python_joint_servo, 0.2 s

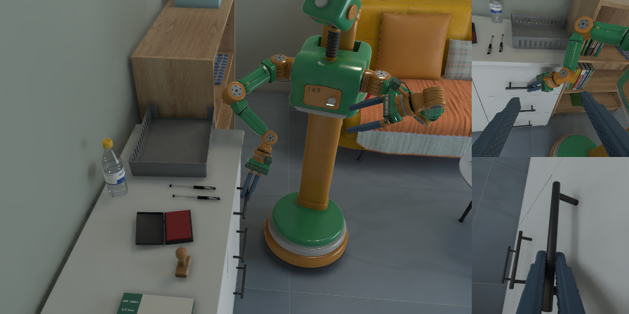R joints 82 36 -130 109 -160 67 86, 437 -180 78, 64 -15 -75, 24 -89 39, 12. L joints 87 50 -40 71 -51 103 -29, 375 130 446, -2 -86 -50, -95 -13 27, 80. Torso joints 640. Camera 1489 176 1136, -73 -27 -62, -35 94 0
right.servo_j([1.436, 0.624, -2.261, 1.907, -2.795, 1.169, 1.503])
right.gripper.move(0.012)
left.servo_j([1.517, 0.866, -0.706, 1.247, -0.887, 1.798, -0.514])
left.gripper.move(0.080)
torso.move(0.640)

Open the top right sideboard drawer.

right.servo_j([1.427, 0.603, -2.253, 1.903, -2.787, 1.182, 1.506])
right.gripper.move(0.000)
left.servo_j([1.517, 0.866, -0.706, 1.245, -0.887, 1.799, -0.516])
